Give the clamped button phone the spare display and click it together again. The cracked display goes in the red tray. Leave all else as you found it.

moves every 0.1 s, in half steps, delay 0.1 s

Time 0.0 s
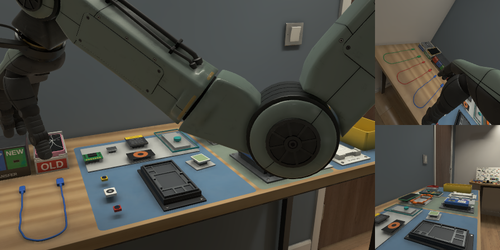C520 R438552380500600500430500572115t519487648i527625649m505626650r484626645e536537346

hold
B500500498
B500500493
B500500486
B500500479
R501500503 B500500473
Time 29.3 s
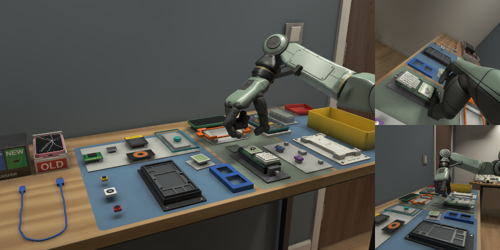C520 R545587466506599484408499460024t522526629i522587630m508552589r487548580e618550425

R501500496
hold
hold
hold
R505506493500498500500
R507514486
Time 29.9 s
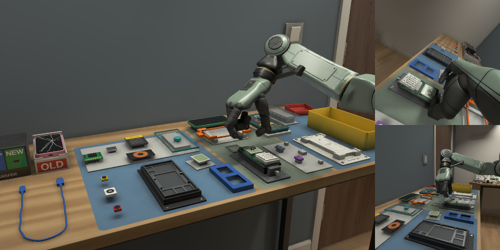C520 R545588464507598484409499459024t522526629i522587630m508552589r487548580e619550424

R509524480501498498500
R509526480
R506524485
R503520492t500502499i500498500
R502512497t501505499i501495500
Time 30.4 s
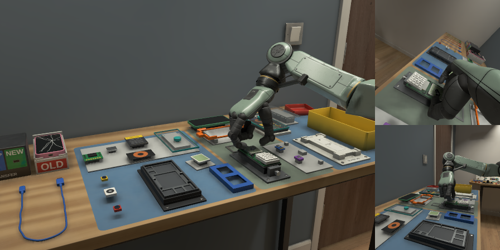C520 R547594460507598484409500459024t522526629i522586630m508552589r487548580e621552420

hold
R500502500i500495500
Rt500502500i500495500
Ri500498500
Rt500499500
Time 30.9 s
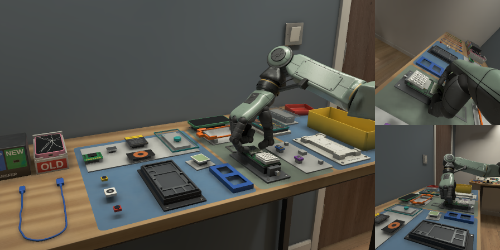C520 R547595460507598484409500459017t522531628i523581631m508552589r487548580e621552420

R502500501t500501499i501496498m500500498r500500498
Rt500504498i501494497m500500496r500500496
Rt500505498i501493497
R502494501t500506498i501491497m500500496r500500496
R500490500m500500496r500500497
R500486500m500500496r500500497
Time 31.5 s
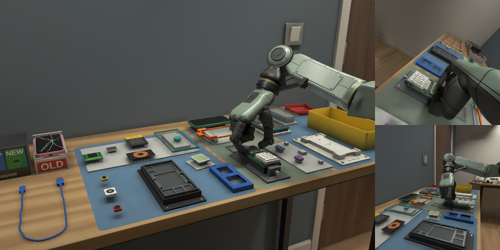C520 R547594460507598484409500459016t522531629i523581631m508552583r487548574e621552420

R502480501m500500496r500501497
R506470512500502500500
R515462527503508499500m500500496r500501497
R532474556504516501500
R544490581506522499500m500501497r500501497
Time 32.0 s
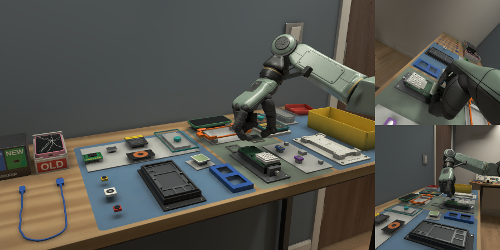C520 R551587467506599486406501465016t522531629i523580631m508553577r487550570e622551422

R551498591506526499500
R553500592507526497500
R552502594508526498500r500501499
R550500593508526498500
R551500591508526498500
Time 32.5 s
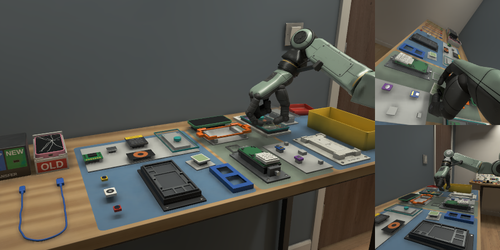C520 R565587492504599490401503489017t522531629i523580631m508554576r487551567e625550430

R550500593508526498500
R552500594508526498500
R552500594509526497500
R551500591509526497500
R550498590508526498500
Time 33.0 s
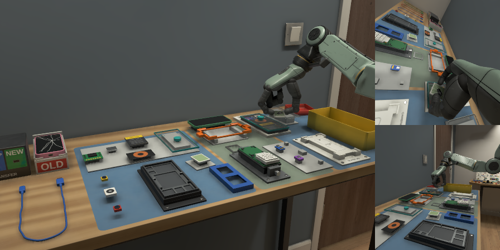C520 R581587521503600496401504517017t522531629i523580631m508554576r487551567e628546440

R550500593508526498500
R550500593508528498500
R550500593508528498500
R550498593509526497500
R549498592509526497500
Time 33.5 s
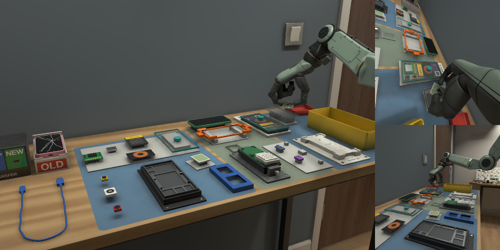C520 R593586544504600501408504539017t523531629i523580631m508554576r487551567e631540452

R550500593510526500500
R550500593510526500500
R549500592508526498500
R544510584508524498500
R536522568508520498500
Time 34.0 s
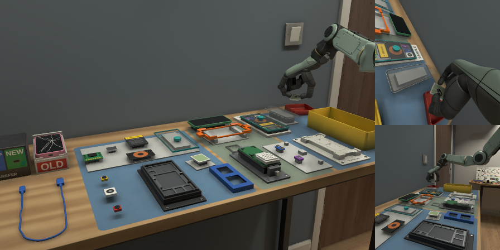C520 R608588571506600506421501561017t523531629i523580631m508554576r487551567e635531465

R520530541506512499500
R507532515
R499522502
hold
hold
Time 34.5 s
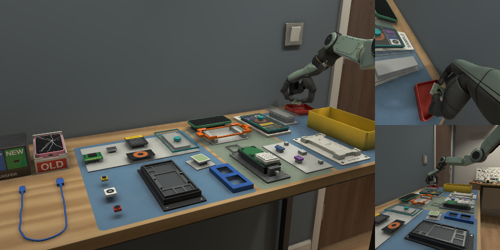C520 R610593574506599508423500564017t523531629i523580631m508554576r487551567e636528469

hold
hold
R502514497501502498500
R503528495
R502532497
R501526498t500505498i501493498
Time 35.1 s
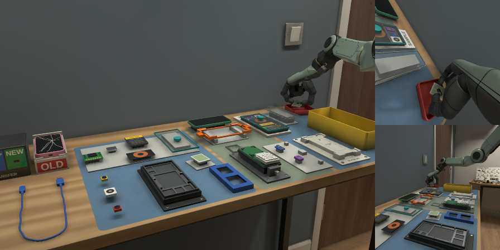C520 R610597574507599508424500565017t523531629i523580631m508554576r487551567e636529468

R500514500t500502499i500498499
Rt500499500i500501500
R500500500
Rt500498500i500501500
Rt500498500i500502500
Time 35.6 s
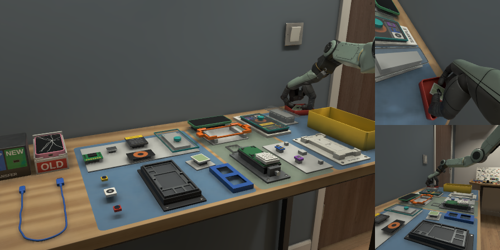C520 R611600574507599508424500565019t522530629i523581631m508554576r487551567e636528468

Rt500498500i499504500
hold
hold
R500494500t500499500i500503500
R500484500t500497500i499505500m500499504r500498504
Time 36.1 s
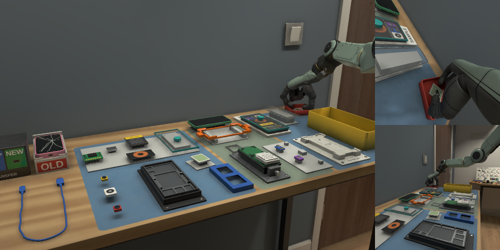C520 R611599574507599508424500565022t522528629i522585631m508554576r487551567e636529468

R500462500i500503500m500500507r500497507
R496446495m500500507r500497508
R476448471497492501500i500499499m500500507r500499507
R453462446494482501500m500499506r500500505
R436478431494478501500m500500505
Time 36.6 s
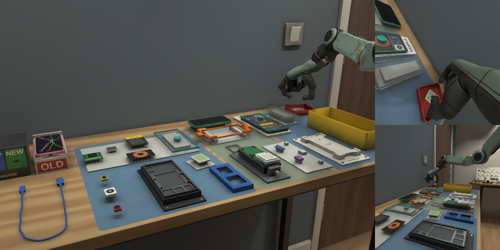C520 R605587568506599508420501560026t522525629i522588630m508552587r487548578e634532463

R428494424493476500500m500500503r500500502
R429502420492474502500
R427502419492474502500
R426502420492474502500
R426500420492474502500
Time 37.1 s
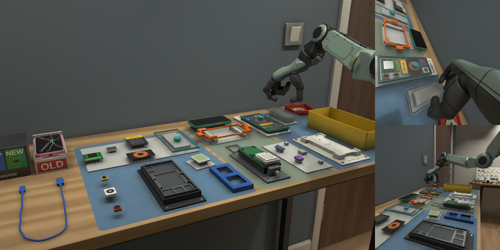C520 R584586544505600503407503537026t522525629i522587630m508552590r487548580e628539453

R426500420492474502500
R426502420492474502500
R428502421492474502500
R428500421493476500500
R429500420493476500500
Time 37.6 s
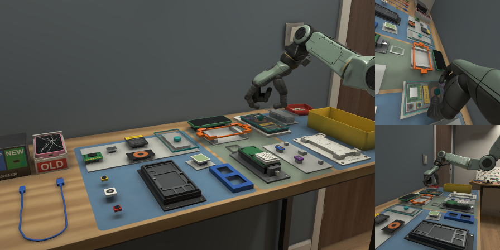C520 R564586522505600498401505514026t522525629i522587630m508552590r487548580e622543445

R429500420492474502500
R428500421492474502500
R427500423492474502500
R427500423493476503500
R428500421493476503500
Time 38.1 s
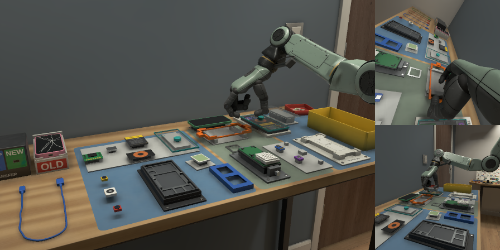C520 R544586500505600493401504489026t522525629i522587630m508552590r487548580e614544440

R429500420492476502500
R430500422492476502500
R430500422492474502500
R428498421493474503500
R428498421493476503500
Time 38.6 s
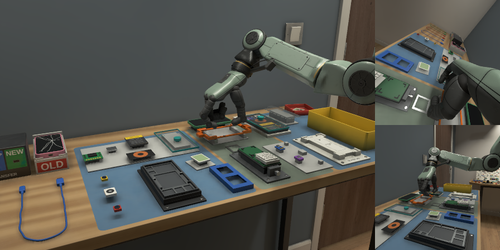C520 R526586480507599488405503468026t522525629i522587630m508552590r487548580e605542437

R430500422493476503500
R433504427494478501500
R442512436494480501500
R463522462494488501500
R487530487
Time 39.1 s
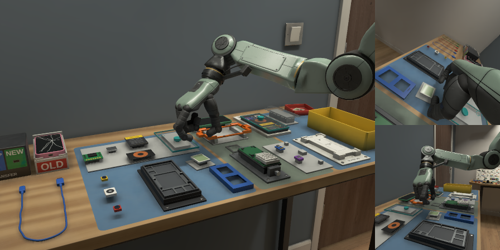C520 R509590462509598485413500450026t522525629i522587630m508552590r487548580e594538436

R500520500499500502500
hold
hold
hold
hold
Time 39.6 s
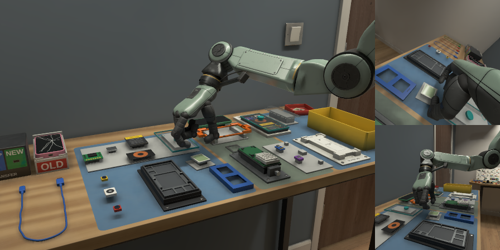C520 R509592462509598484413500450026t522525629i522587630m508552590r487548580e594538436

R503508492502498501500
R507516486
R512524479500496500500
R512528479500496500500
R509526484500496500500
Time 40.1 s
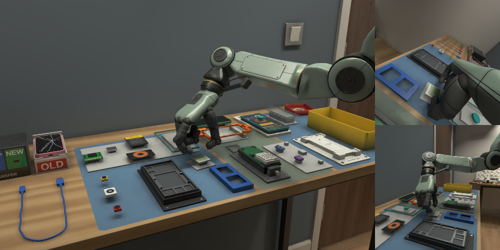C520 R511597458509599485415500448026t522525629i522587630m508552590r487548580e597540433

R503518492t500502500i500499500
R502512497t500505500i501495500
R501506498t500505500
Ri501495501
Rt500502500i500496501
